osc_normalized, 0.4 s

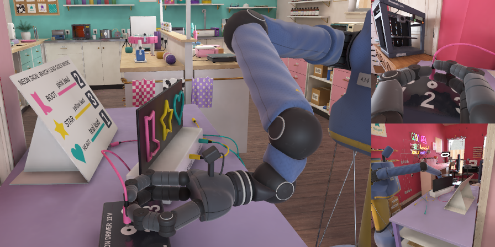R 1064 217 99, 98 -17 -1, -17 -98 3, 2, tips 0 -14 159, 15 9 161, -15 12 161. Base. Camera 1203 697 391, -43 -85 -30, -89 46 -1

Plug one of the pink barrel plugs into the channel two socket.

[0.003, -0.017, -0.036, 0.010, 0.020, 0.000, 1.00, 0.000, 0.000, 0.000, 0.000, 0.000, 0.000, 0.000, 0.000, 0.000, 0.000, 0.000, 0.000]
